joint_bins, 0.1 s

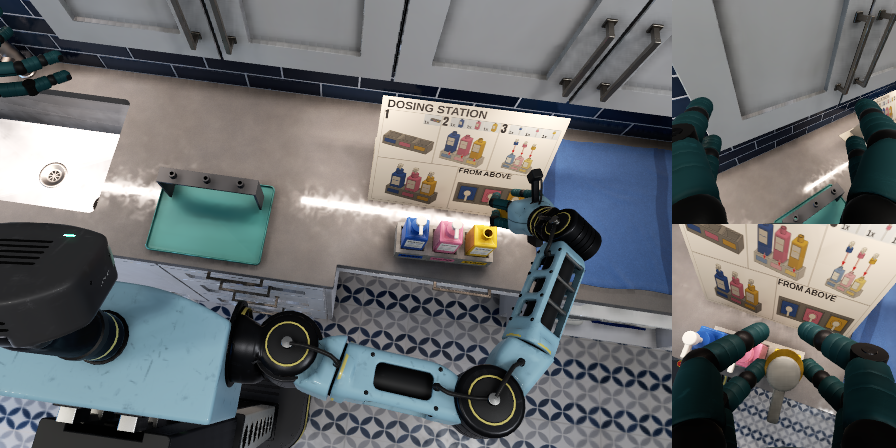R joints 84 103 -90 81 -61 59 -139, 428 -609 289, 55 19 -81, 32 -95 -1, 22, tips 18 -19 131, 19 19 131, -19 22 132, -19 -22 132. L joints 39 57 11 137 -103 76 -68, 452 214 601, 84 -49 -24, -50 -86 0, 112, tips 19 66 131, 19 -66 131, -19 -66 131, -19 66 131. Torso joints 919. Base. Camera 29 -307 1201, 32 4 -95, 13 -99 0

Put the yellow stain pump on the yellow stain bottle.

128 128 128 127 128 128 128 51 128 128 128 128 128 128 128 127 127 128 129 128 128 128 128 128 128 128 128 255 128 128 128 128 128 128 128 128 128 128 128 128 128 128 128 128
